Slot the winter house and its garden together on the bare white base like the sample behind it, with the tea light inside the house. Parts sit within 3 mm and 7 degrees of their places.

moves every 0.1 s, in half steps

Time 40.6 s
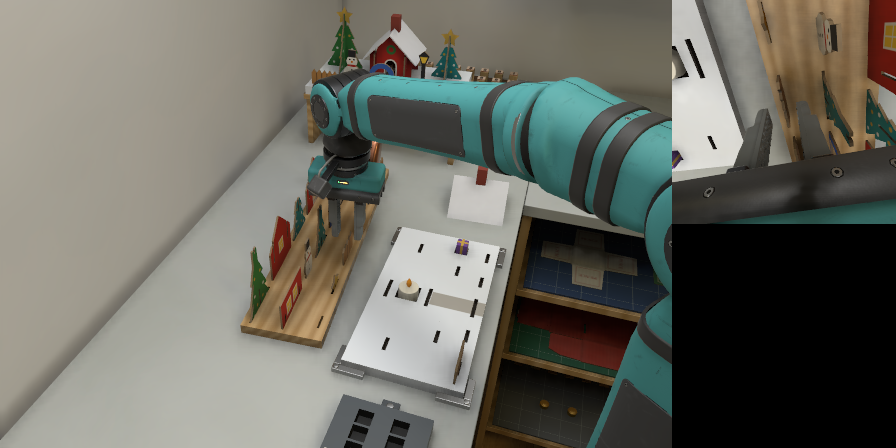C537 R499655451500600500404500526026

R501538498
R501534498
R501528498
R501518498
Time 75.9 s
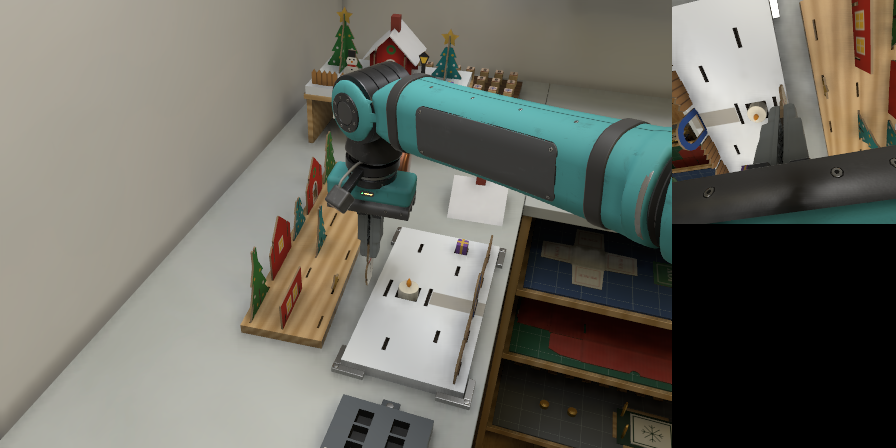C537 R509641421499600500405499531002

R613498415499506498500
R604512421499506498500
R589528432
R562544453
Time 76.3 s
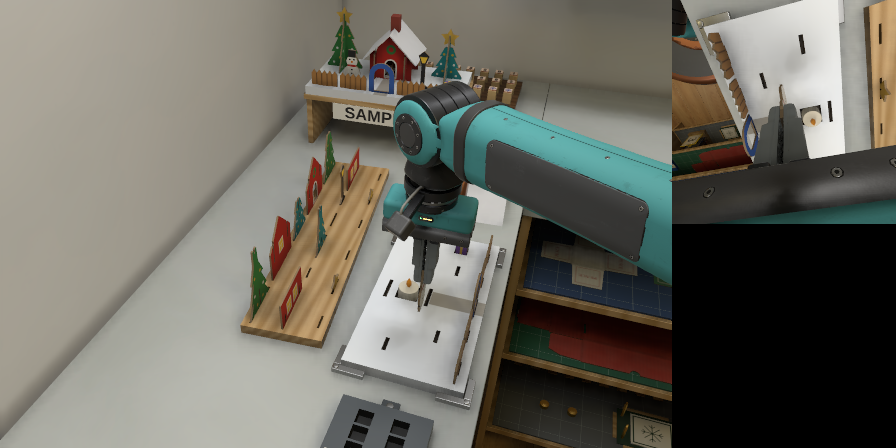C537 R525642410500600500406500534002

R535548473
R515536488
hold
hold
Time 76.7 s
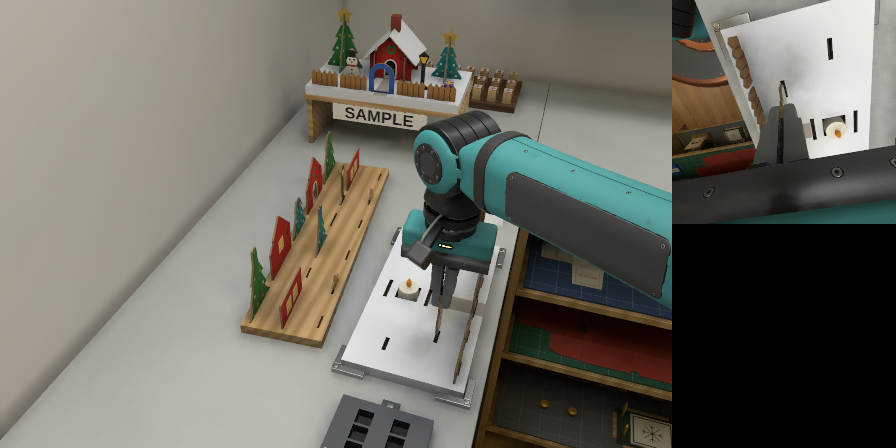C537 R531649405500600500406500534002

hold
hold
R500504500
R500512500
R500518500
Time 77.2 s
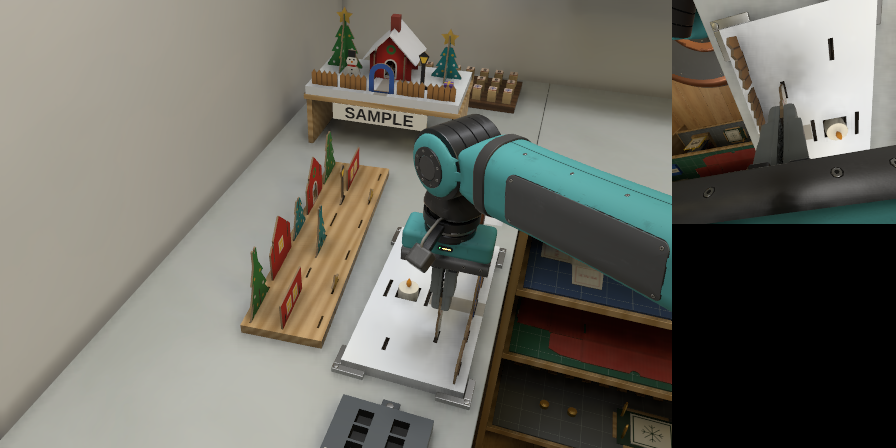C537 R531650405500600500406500534002

R500520500
R499520498
R499520498
hold
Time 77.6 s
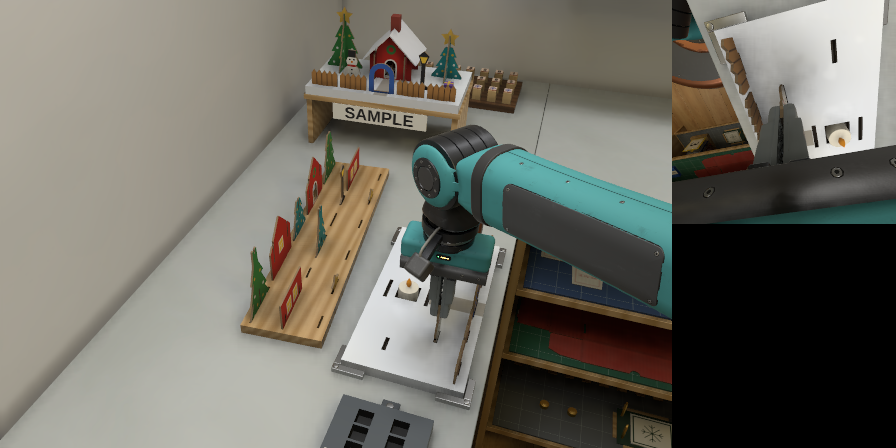C537 R530654405500600500406500534002

R502508499
hold
hold
R500500500
